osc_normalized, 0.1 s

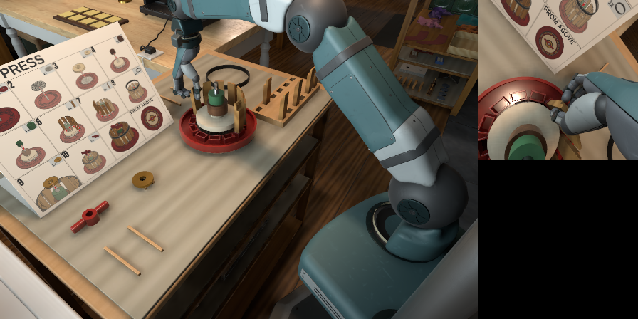R 628 135 109, -52 -29 -80, 70 39 -60, 4, tips 19 57 117, 23 75 95, 4 77 101. Base. Camera -62 453 572, 61 -40 -68, -54 -84 0

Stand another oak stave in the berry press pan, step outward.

[0.000, 0.000, 0.000, 0.000, 0.000, 0.000, 1.00, -0.008, -0.048, 0.024, 0.000, 0.000, 0.000, 0.000, 0.000, 0.000, 0.000, 0.000, 0.000]
